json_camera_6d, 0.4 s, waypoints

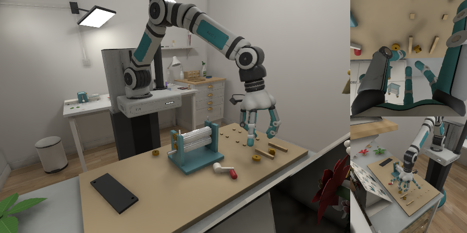R 295 57 589, 24 96 16, 89 -15 -43, 33, tips 0 -25 146, 113 -36 129, 14 19 146, -15 20 147, -112 -36 130. Base. Camera 373, -6 -94 -34
{"arm": {"position": [0.295, 0.057, 0.589], "rotation": [0.384, -0.248, 0.889, 0.892, -0.150, -0.427], "gripper": 0.033, "thumb": [0.000, -0.025, 0.146], "index": [0.113, -0.036, 0.129], "middle": [0.014, 0.019, 0.146], "ring": [-0.015, 0.020, 0.147], "little": [-0.112, -0.036, 0.130]}, "base": [0.000, 0.000, 0.000]}

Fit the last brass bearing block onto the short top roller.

{"arm": {"position": [0.342, 0.088, 0.602], "rotation": [0.468, -0.326, 0.822, 0.882, 0.114, -0.457], "gripper": 0.033, "thumb": [0.000, -0.024, 0.146], "index": [0.112, -0.037, 0.129], "middle": [0.014, 0.019, 0.146], "ring": [-0.015, 0.021, 0.147], "little": [-0.114, -0.037, 0.128]}, "base": [0.000, 0.000, 0.000]}
